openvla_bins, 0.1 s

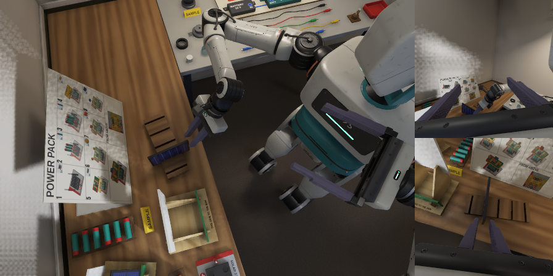R -58 4 864, -47 53 71, -44 -84 33, 30. L 215 0 499, -85 -48 22, 51 -85 12, 128. Base. Camera 895, 1 -39 -92

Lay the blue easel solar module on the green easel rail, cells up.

127 132 137 128 128 128 60 128 128 128 128 128 128 255 128 128 128
